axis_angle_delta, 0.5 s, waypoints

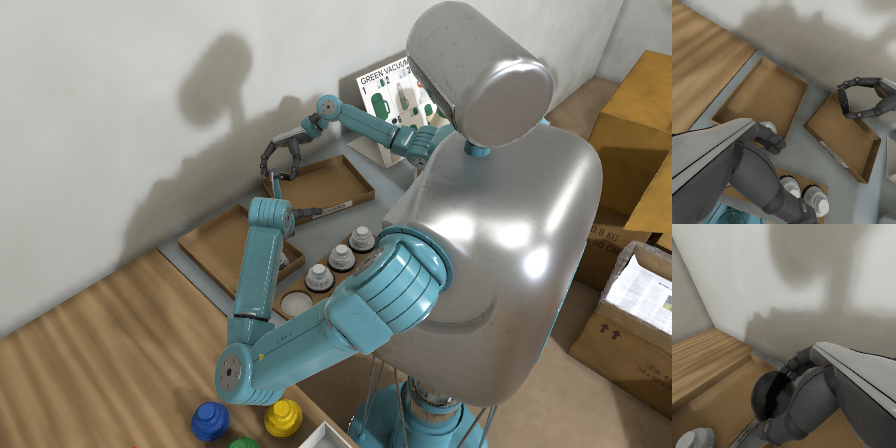R 584 -139 1012, -20 69 -70, 98 19 -9, 69, tips 14 5 124, 21 89 126, 4 90 125. L 393 3 1047, -16 -87 -47, -66 -26 70, 87, tips 15 4 124, 21 -97 126, 4 -98 125. Base. Camera -115 601 1796, 41 -59 -70, -83 -56 -1

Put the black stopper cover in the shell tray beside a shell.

right position: -4.9 3.2 4.5; rotation: 0.81 0.43 -0.40 21.6; gripper: 5.4; thumb: 0.2 1.7 0.0; index: -0.1 -1.1 0.0; middle: 0.0 -0.7 0.0
left position: 1.5 -0.3 3.3; rotation: -0.48 0.76 0.44 19.3; gripper: 8.7; thumb: 0.0 0.0 0.0; index: 0.0 0.0 0.0; middle: 0.0 0.0 0.0
base: 0.0 0.0 0.0
